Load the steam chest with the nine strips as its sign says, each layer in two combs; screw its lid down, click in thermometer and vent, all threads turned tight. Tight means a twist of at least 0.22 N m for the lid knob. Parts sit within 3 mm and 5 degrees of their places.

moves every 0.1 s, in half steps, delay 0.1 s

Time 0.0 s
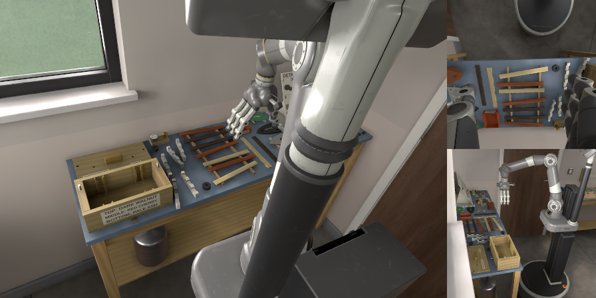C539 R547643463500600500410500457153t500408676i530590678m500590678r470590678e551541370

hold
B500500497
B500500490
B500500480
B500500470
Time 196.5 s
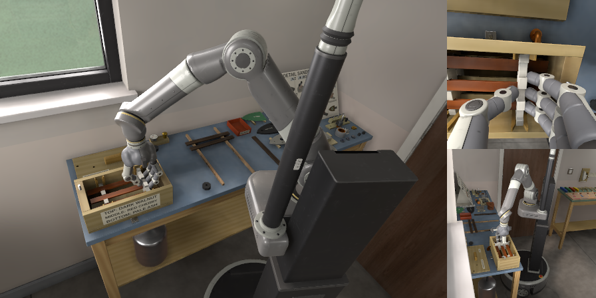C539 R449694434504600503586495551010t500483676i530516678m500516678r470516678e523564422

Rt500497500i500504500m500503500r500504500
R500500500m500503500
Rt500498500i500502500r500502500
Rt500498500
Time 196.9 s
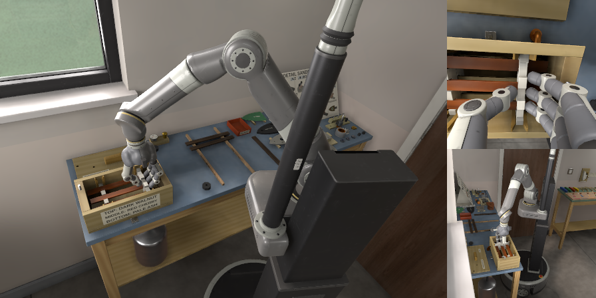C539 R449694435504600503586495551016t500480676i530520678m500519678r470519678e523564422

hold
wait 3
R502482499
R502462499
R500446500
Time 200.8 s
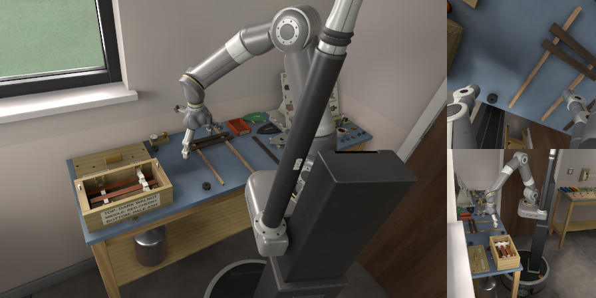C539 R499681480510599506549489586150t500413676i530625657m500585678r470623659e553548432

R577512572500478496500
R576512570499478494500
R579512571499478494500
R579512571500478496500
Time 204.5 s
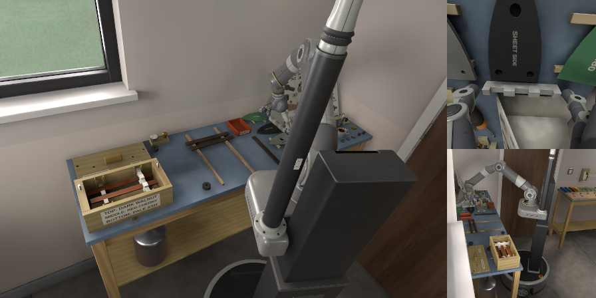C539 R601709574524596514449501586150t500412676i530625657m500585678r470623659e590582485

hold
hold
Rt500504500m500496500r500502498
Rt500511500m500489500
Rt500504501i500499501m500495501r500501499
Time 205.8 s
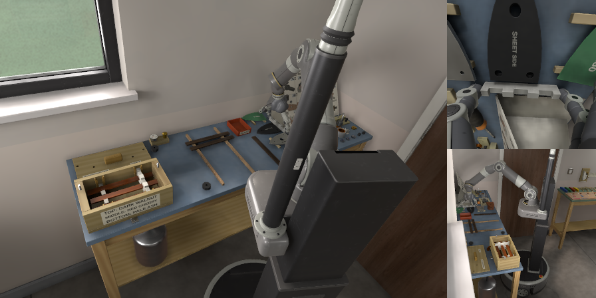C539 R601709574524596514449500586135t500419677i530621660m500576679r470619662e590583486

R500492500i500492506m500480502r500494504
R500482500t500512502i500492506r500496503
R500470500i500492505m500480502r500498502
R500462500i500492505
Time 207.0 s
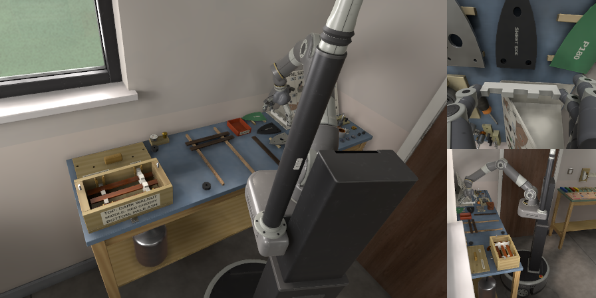C539 R601697574524596514449500586133t500420676i530597676m500575679r470603673e590577482

R465500469
R445498452r500501499
R431498439
R423500433
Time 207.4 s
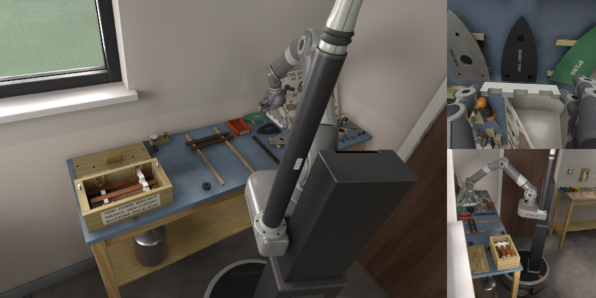C539 R592697566524596514449500586133t500419676i530597676m500575679r470602673e586573478

R419500430r500498501
R418500428e464470467
R418500428e466474466
R421498429499500498500r500497501e462476468
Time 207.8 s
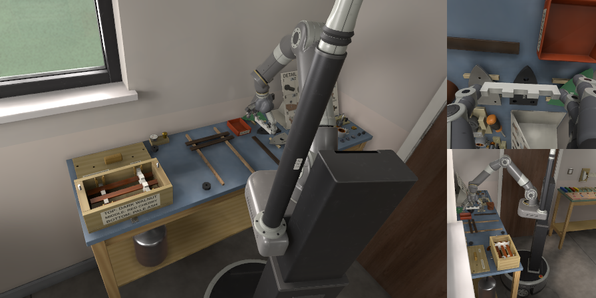C539 R574697550524596515449500586133t500419676i530597676m500575679r470601674e577565471

R419498430
R419500430
R419502430r500497501
R421500429r500496502
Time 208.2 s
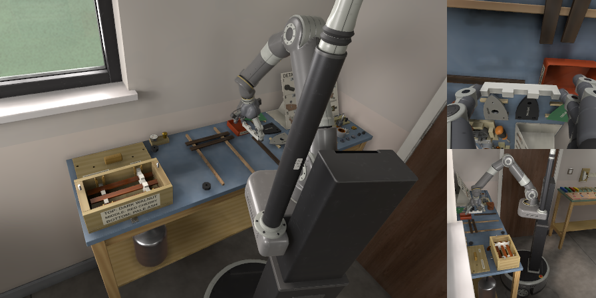C539 R557697535525596515449500586133t500419676i530597676m500575679r470599675e569560464

R418498428500500500500
R418500428
R419500430
R421500429
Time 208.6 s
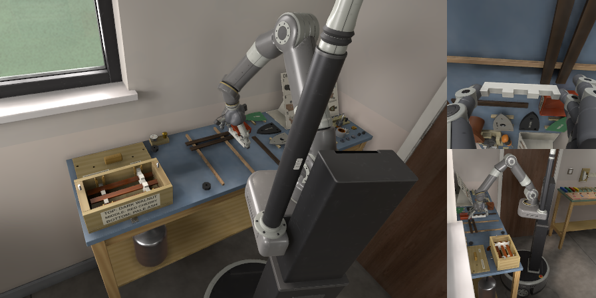C539 R539697519525596515449500586133t500419676i530597676m500575679r470595676e560557456

R419500430
R418500428
R421500429499502498500
R421500429
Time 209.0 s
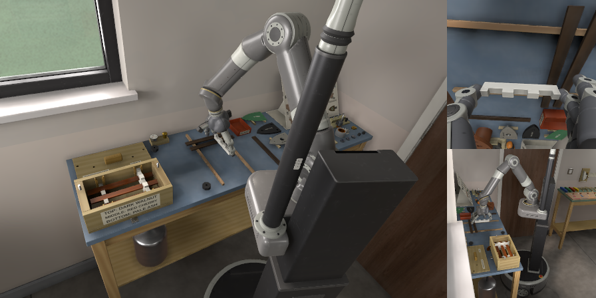C539 R521697503525596515449500586133t500419676i530597676m500575679r470595677e552556450

R419500430500500500500
R419500430
R419502430
R422504431
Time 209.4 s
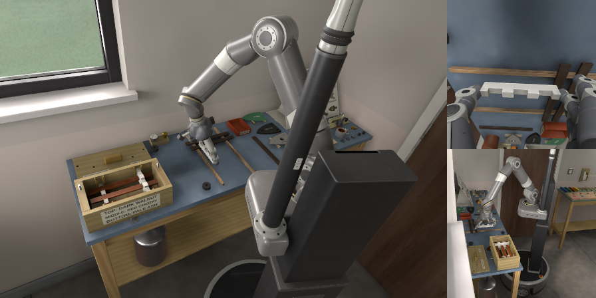C539 R501697486526595515450500587133t500419676i530597676m500575679r470595677e541558444

R429508436
R448516453
R464520472
R484514488
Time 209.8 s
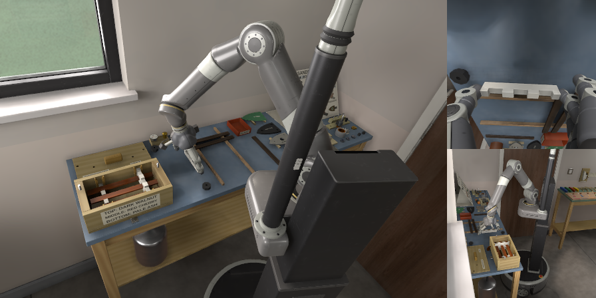C539 R489700476526595515450500587133t500419676i530597676m500575679r470595677e535561441

hold
R502500499
hold
R500502500
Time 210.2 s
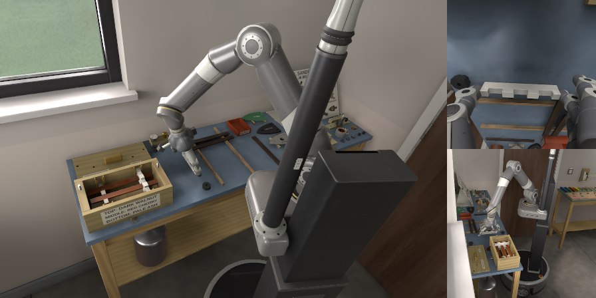C539 R488701475526596515450500587133t500419676i530597676m500575679r470595677e533563441

R500514500
R501526502502500499500
R501532502503500496500
R500530500
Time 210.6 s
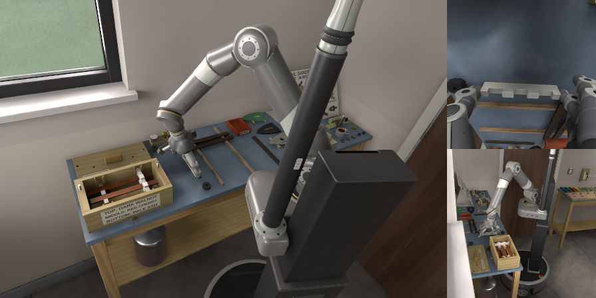C539 R488705475526595515450500587133t500419676i530597676m500575679r470595677e532564442

R499520498
R500506500
hold
hold
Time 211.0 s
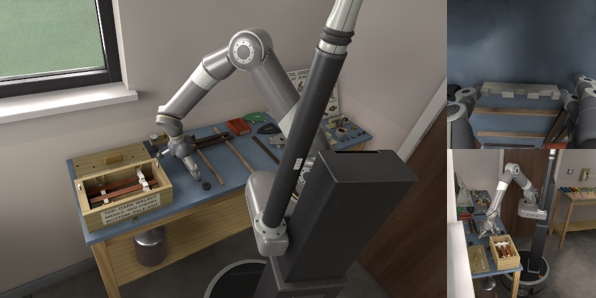C539 R488709475527595516450500587133t500419676i530597676m500575679r470595677e529567443

Rt500510502m500486502
Rt500503501m500495501
Rt500499500m500501500
Rt500498500m500502500
Rt500497500m500503500
Rt500496501m500504501
Rt500495500i500509495m500507500r500515492
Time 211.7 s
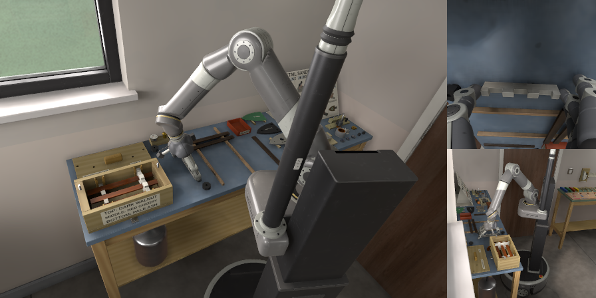C539 R488709475527595516450500587141t500416676i530597676m500579679r470595677e529567443

Rt500498500i500518489r500522487
Rt500499499r500522486
Ri500516489r500515490
Rt500499500i500513490r500510492
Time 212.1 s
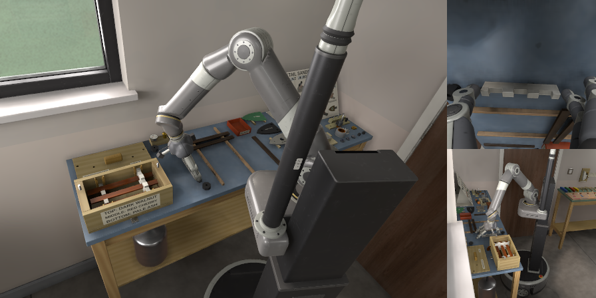C539 R488709475527595516450500587148t500413676i530613666m500585679r470616664e529567443

Rr500506495
Rt500499500m500501499r500503497
R500496500i500502498r500504496
R500480500
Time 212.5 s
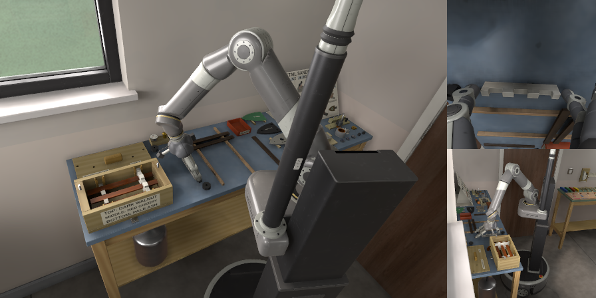C539 R488708475527595516450500587150t500412676i530624658m500585678r470621660e529567443

R500464500i500501499r500505496
R502454499r500503497
R502456499r500504496
R500474500r500501499
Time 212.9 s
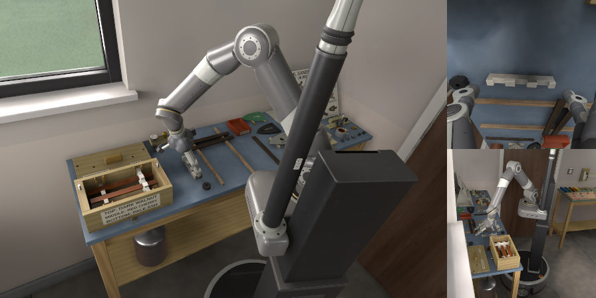C539 R488701475527595516450500587150t500412676i530625657m500586678r470624658e532563441

hold
hold
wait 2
Rt500499500i500495504m500501500r500495504
Rt500497500i500485511m500502500r500485511
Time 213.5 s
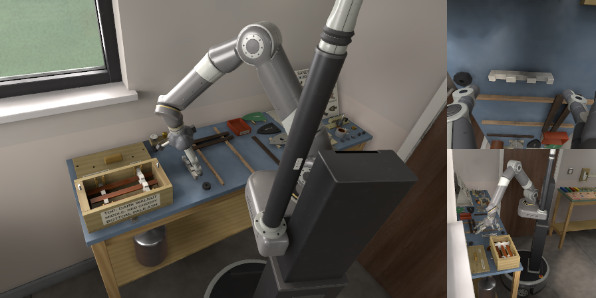C539 R488699475527595516450500587150t500412676i530625657m500586678r470625657e533562440

Rt500496500i500474517m500504500r500474517
Rt500496500i500471517m500504501r500471517
hold
hold
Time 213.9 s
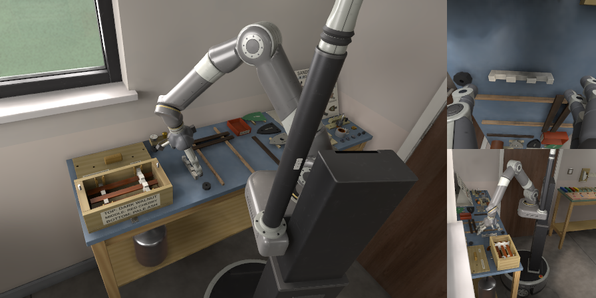C539 R488699475527595516450500587153t500408676i530602672m500590678r470602672e533562440

hold
hold
Rt500501499i500499499m500502498r500499499
Rt500497498i500492502m500495501r500492502
Rt500518506i500479506m500479506r500479506
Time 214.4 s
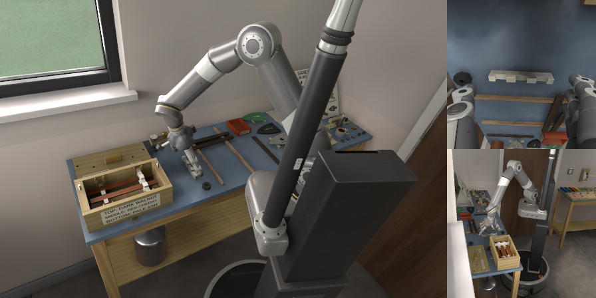C539 R488699475527595516450500587153t500407676i530591678m500591678r470591678e533562440

Rt500533510i500479506m500479506r500479506
Rt500533510i500479505m500479505r500479505
Rt500534506i500478503m500478503r500478503
Rt500528503i500478502m500478502r500478502
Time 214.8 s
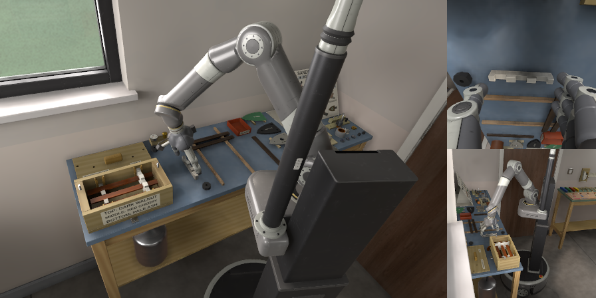C539 R488699475527595516450500587111t500434684i530567684m500568684r470567684e533562440

Rt500522501i500478501m500478501r500478501
Rt500517499i500478499m500478499r500478499
Rt500513498i500479498m500479498r500479498
Rt500513497i500479497m500479497r500479497
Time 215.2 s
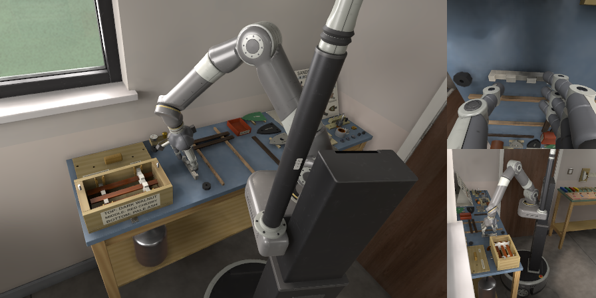C539 R488699475527595516450500587059t500459686i530540685m500541685r470540685e533562440

Rt500514495i500481496m500481496r500481496
R500500500500498500500t500513495i500486496m500485496r500486496
R500498500496490500500t500513494i500490496m500489496r500490496
R503498501492482502500t500511494m500493497
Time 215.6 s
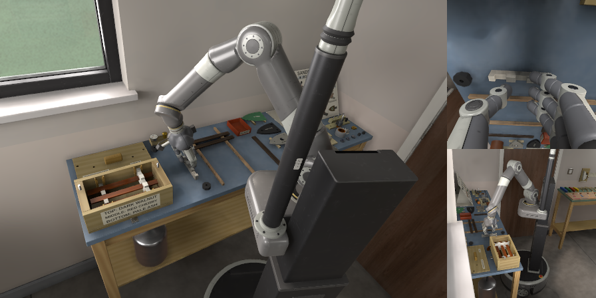C539 R488699475527595516449500586026t500473682i530520681m500521681r470520681e533562440

R503498501490474503500i500497498r500497498
R503498501488468504500
R503500501486464503500e526496522
R503500501486464503500
